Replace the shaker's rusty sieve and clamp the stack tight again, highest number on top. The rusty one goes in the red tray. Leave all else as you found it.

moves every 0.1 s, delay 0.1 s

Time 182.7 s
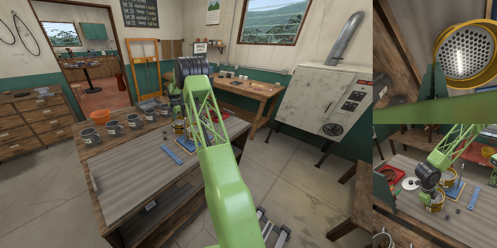C533 R474646491500600500565500424004e502529390 E490533

R519455479
R525459472
R529467468
R532479464
R535490461
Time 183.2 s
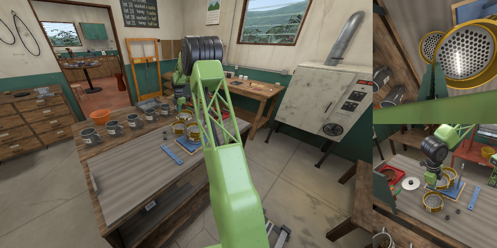C533 R486626477500600501565501424004e512510373 E490533

R535503460
R531514463
R522520474
R513519485
R506511493
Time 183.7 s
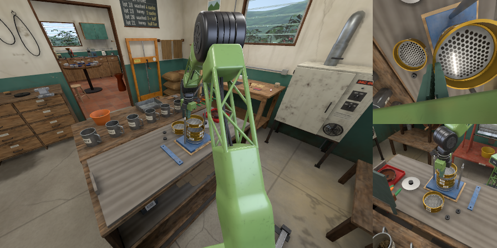C533 R501630459500600501565501424004e519502365 E490533

hold
hold
hold
R500504500
R499508500
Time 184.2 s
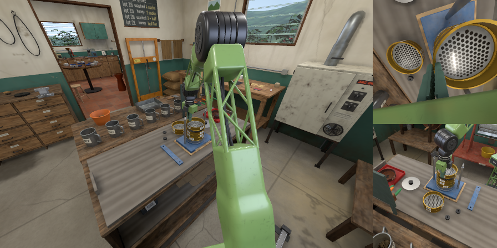C533 R503633457500600500565500424004e520502365 E490533

R499510500
R500509500
R501506500
hold
hold
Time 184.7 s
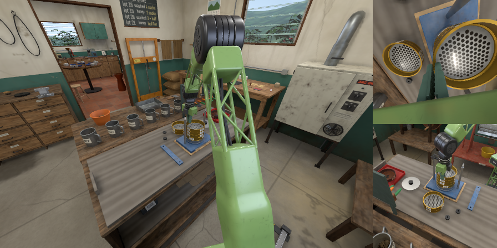C533 R503637457500600500565500424004e519503367 E490533

hold
R500501500500500500515
hold
hold
hold
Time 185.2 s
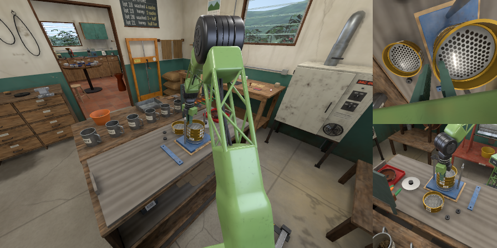C533 R503637457500600500565500424021e519503367 E490533

R500495500
R500486500
R499479501
R497477503
R490480511500500500507
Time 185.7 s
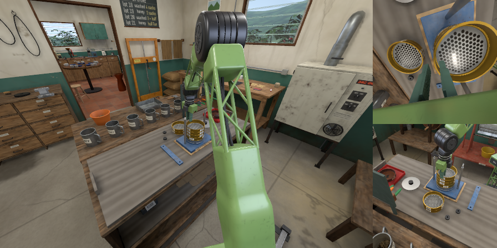C533 R502631458500600500565500424021e520502365 E490533

R480483522
R472492530
R469501534
R470512534
R471522533
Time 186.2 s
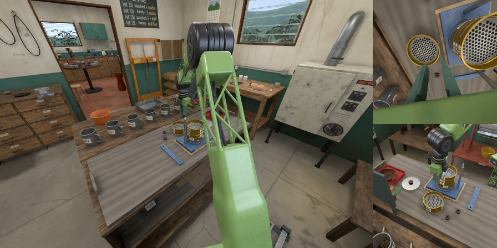C533 R488627474500600500565500424028e512510374 E490533

R473527531
R475530530
R478533526
R481536522
R487534516
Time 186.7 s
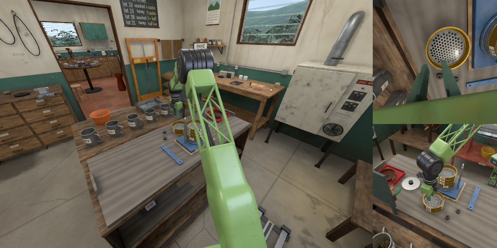C533 R476642488500600499565500424028e504525388 E490533

R494527508
R498516502
R499506500
R500502500
hold
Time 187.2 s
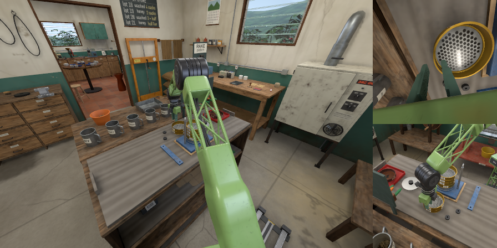C533 R473652491500600500565500424028e501533394 E490533

hold
R500508500
R500516500
R500520501
R500517500
R500510500
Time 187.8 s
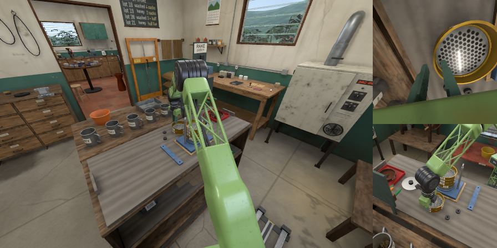C533 R473659492500600500565500424028e500536397 E490533

hold
hold
R500500500500500500472
hold
hold
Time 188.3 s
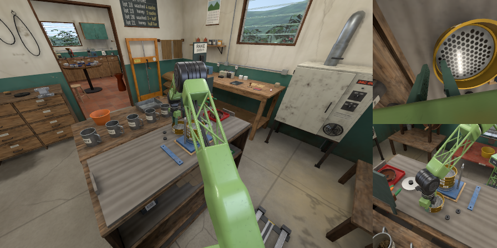C533 R473661491500600500565500424022e500537397 E490533

hold
hold
hold
hold
hold
R500492500
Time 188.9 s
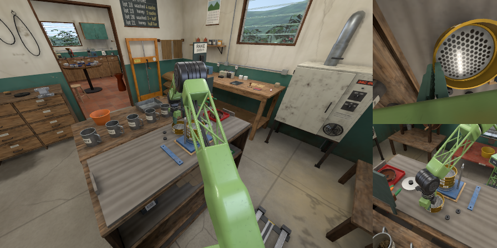C533 R473661492500600500565500424004e500537397 E490533

R500483500
R501473499
R501465499
R504455496
R507449492
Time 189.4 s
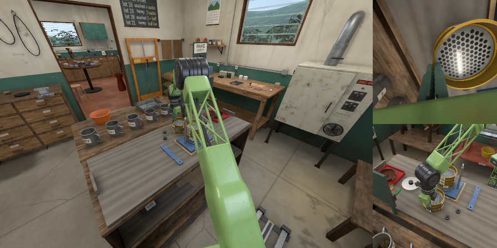C533 R473650491500600500565500424004e501532393 E490533

R513449486
R519454481
R525461474
R530469468
R533479464
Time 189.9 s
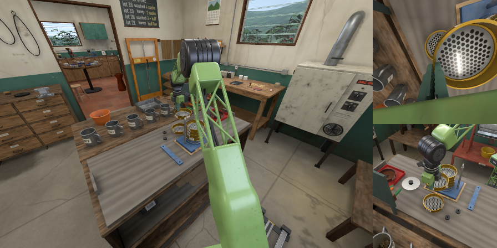C533 R484623480499600501565501424004e511511375 E490533

R535489462
R533503461
R529514463
R520519473
R511518484
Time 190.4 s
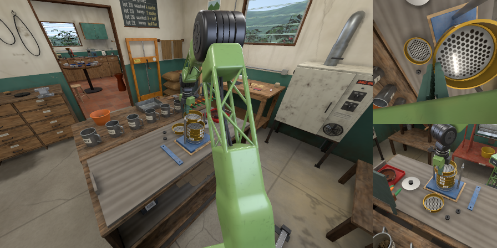C533 R500622462499600501565501424004e519501363 E490533

R505512493
hold
hold
hold
hold
